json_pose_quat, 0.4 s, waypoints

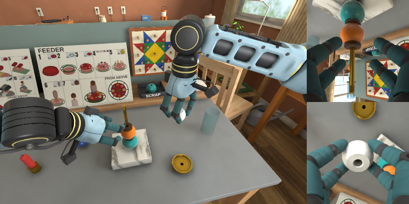R 437 -154 211, 0 -1 -100, -59 81 -1, 25, tips 19 -20 130, 19 21 130, -19 20 130, -19 -20 130. L 452 46 170, 50 -47 -73, 69 73 1, 42, tips 18 29 131, 19 -29 131, -19 -26 130, -19 26 131. Base. Head -11 38. Camera 137 -17 504, 77 -16 -61, -20 -98 0
{"right": {"position": [0.437, -0.154, 0.211], "rotation": [0.003, 0.310, -0.951, 0.004], "gripper": 0.025, "thumb": [0.019, -0.020, 0.130], "index": [0.019, 0.021, 0.130], "middle": [-0.019, 0.020, 0.130], "ring": [-0.019, -0.020, 0.130]}, "left": {"position": [0.452, 0.046, 0.170], "rotation": [0.344, 0.345, 0.863, -0.134], "gripper": 0.042, "thumb": [0.018, 0.029, 0.131], "index": [0.019, -0.029, 0.131], "middle": [-0.019, -0.026, 0.130], "ring": [-0.019, 0.026, 0.131]}, "base": [0.000, 0.000, 0.000], "head": [-0.200, 0.660]}

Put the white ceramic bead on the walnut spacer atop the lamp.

{"right": {"position": [0.462, -0.067, 0.271], "rotation": [0.002, 0.306, -0.952, 0.000], "gripper": 0.011, "thumb": [0.018, -0.004, 0.124], "index": [0.019, -0.007, 0.118], "middle": [-0.019, -0.006, 0.118], "ring": [-0.019, 0.005, 0.119]}, "left": {"position": [0.507, 0.137, 0.111], "rotation": [0.150, 0.276, 0.948, -0.042], "gripper": 0.039, "thumb": [0.018, 0.028, 0.132], "index": [0.019, -0.028, 0.132], "middle": [-0.019, -0.028, 0.131], "ring": [-0.019, 0.027, 0.131]}}
